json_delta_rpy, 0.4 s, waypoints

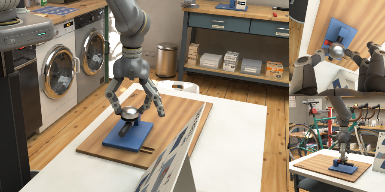R 622 70 978, 0 0 -100, 76 65 0, 52, tips 0 -39 176, 30 99 174, 0 36 178, -30 99 174. Camera 1243 -713 1478, -53 74 -42, 80 60 4

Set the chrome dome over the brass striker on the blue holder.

{"arm": {"position": {"x": 0.1, "y": 0.3, "z": 0.6}, "rotation": {"roll": -0.1, "pitch": 0.1, "yaw": -0.4}, "grip": 0.36, "thumb": {"thumb_x": 0.0, "thumb_y": -2.0, "thumb_z": 0.0}, "index": {"index_x": 0.0, "index_y": -0.2, "index_z": 0.1}, "middle": {"middle_x": 0.0, "middle_y": 1.9, "middle_z": 0.2}}}
